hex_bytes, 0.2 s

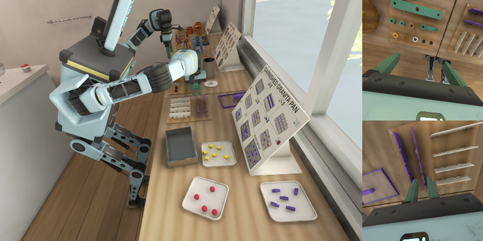R 16 556 975, -1 100 0, -100 -1 -1, 22. L -121 402 1239, 1 100 0, -4 0 -100, 110. Base. Camera 659, -8 60 79, 99 13 0

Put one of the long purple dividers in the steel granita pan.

7D47E08D180380482FCC57FF7FC803800800800000800800800
